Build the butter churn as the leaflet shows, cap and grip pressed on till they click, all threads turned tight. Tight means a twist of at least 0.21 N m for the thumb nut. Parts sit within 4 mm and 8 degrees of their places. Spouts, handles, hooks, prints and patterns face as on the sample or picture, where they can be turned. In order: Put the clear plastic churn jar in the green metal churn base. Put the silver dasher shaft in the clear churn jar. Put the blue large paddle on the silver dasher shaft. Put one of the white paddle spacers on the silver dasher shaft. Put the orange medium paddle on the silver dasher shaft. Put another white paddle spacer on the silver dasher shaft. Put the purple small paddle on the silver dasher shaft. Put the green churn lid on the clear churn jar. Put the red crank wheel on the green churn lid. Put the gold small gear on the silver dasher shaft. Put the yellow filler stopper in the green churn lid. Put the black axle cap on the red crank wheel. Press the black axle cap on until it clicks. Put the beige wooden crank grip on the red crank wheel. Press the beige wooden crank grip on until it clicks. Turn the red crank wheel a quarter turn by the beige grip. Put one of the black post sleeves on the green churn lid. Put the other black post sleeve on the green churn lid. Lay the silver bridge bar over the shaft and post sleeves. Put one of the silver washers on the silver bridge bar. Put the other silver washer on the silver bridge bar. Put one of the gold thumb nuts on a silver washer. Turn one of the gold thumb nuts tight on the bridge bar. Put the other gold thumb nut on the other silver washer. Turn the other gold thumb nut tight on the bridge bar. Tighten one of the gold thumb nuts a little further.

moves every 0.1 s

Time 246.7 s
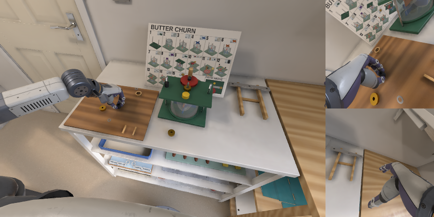C551 R626576332500600500563500578096t515487623i524606624m506606625r490540566l479539560e640535234 L448627363500600500442500419009t515466624i524441625m506444625r490460562l479460556e372569290 E512551

Lr500500497l501499498
Lm500505498r500500497l500500498
hold
Lr500499497l500500498
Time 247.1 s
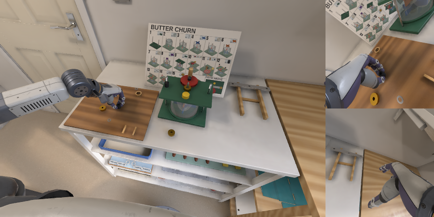C551 R626576332500600500563500578096t515487623i524606624m506606625r490540566l479539560e640535234 L448627363500600500442500419009t515466624i524441625m506444625r490460559l479460553e372569290 E512551

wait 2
Lr499499499l500499499
hold
L500499500
L500493500r500499499l500499499
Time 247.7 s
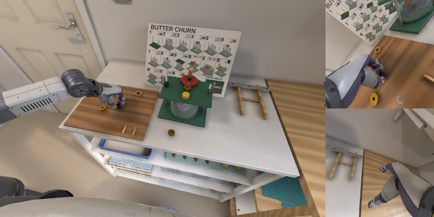C551 R626576332500600500563500578096t515487623i524606624m506606625r490540566l479539560e640535234 L448627363500600500442500419009t515466624i524441625m506444625r490458557l478459551e372569290 E512551

L501486499
L506475498500501500500e499492502
L513465496500502500500e501491506
L526458492500503500500
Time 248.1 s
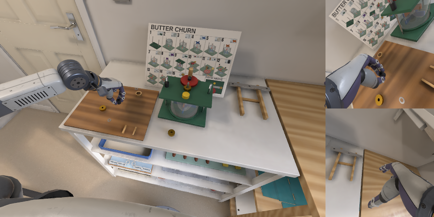C551 R626576332500600500563500578096t515487623i524606624m506606625r490540566l479539560e640535234 L451618363500600500441500419009t515466624i524441625m506444625r490458556l478458551e372566291 E512551

L538457489500504500500
L548460487500505500500
L552464487500506500500
L554469488500506500500
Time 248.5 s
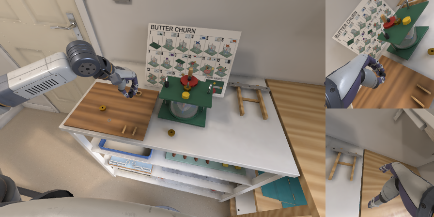C551 R626576332500600500563500578096t515487623i524606624m506606625r490540566l479539560e640535234 L470601357500600500435500424009t515466624i524441625m506444625r490458556l478458551e379568302 E512551

L556471489500506500500
L558474490499507500500e543500543
L560476492499507500500
L560479494500506500500
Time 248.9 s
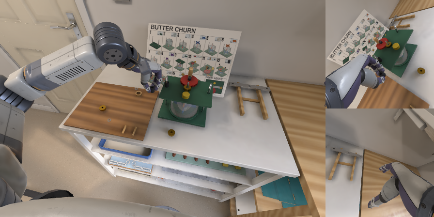C551 R626576332500600500563500578096t515487623i524606624m506606625r490540566l479539560e640535234 L493590354500600500429499430009t515466624i524441625m506444625r490458556l478458551e396569319 E512551

L561480496500506499500
L561482497500507499500
L561483499500507499500
L562485501501507500500
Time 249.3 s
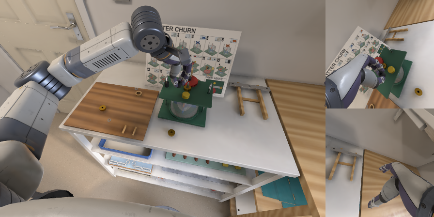C551 R626576332500600500563500578096t515487623i524606624m506606625r490540566l479539560e640535234 L515584353500600500423500436009t515466624i524441625m506444625r490458556l478458551e419567331 E512551

L562488504500506500500i498508497m500504498r500499500
L560491505500506500500e556487512
L553495506500506499500
L540500505501504499500
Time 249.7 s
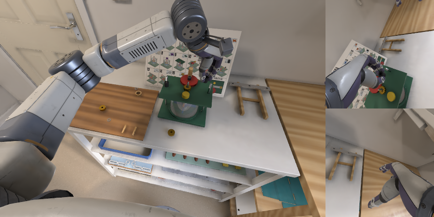C551 R626576332500600500563500578096t515487623i524606624m506606625r490540566l479539560e640535234 L540580355500600499417499444009t515466624i524442625m506444625r490457556l478458551e441562336 E512551

L526503504501503499500
L512503503
L504501502
hold
hold
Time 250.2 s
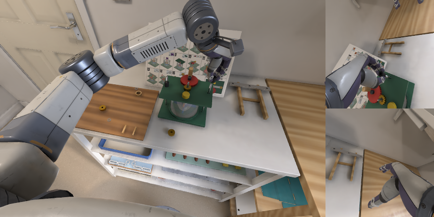C551 R626575332500600500563500578096t515487623i524606624m506606625r490540566l479539560e640535234 L545581356500600500416500445009t515466624i524442625m506444625r490457556l478458551e447562337 E512551

hold
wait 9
L500501500
L499505499
L499510499
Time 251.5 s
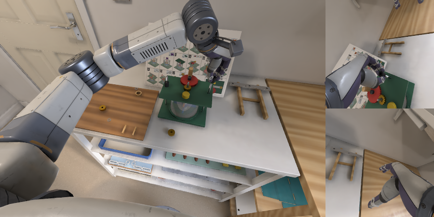C551 R626576332500600500563500578096t515487623i524606624m506606625r490540566l479539560e640535234 L545581356500600500416500445009t515466624i524442625m506444625r490457556l478458551e447562337 E512551

L499511500
L500509500
hold
hold
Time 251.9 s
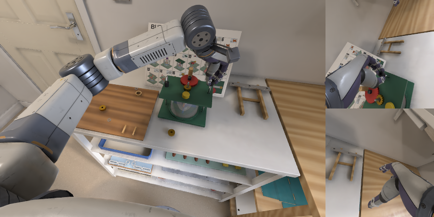C551 R626576332500600500563500578096t515487623i524606624m506606625r490540566l479539560e640535234 L545585356500600500416500445009t515466624i524442625m506444625r490457556l478458551e446565336 E512551

hold
hold
hold
hold
L500508500
